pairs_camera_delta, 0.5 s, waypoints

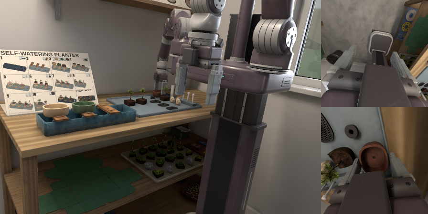R -8 -105 1610, -10 96 26, -55 -27 79, 77. L 87 -31 611, -10 96 27, -64 -27 72, 94. Base. Camera 380, 10 -96 -27

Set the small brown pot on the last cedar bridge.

R: position x=+0 y=+2 z=+1 rotation rx=+0.1 ry=+0.5 rz=+0.2 grip=-3 | L: position x=+0 y=+0 z=-1 rotation rx=+0.1 ry=+0.0 rz=+0.0 | base forward=-1 left=-1 turn_left=+0.0
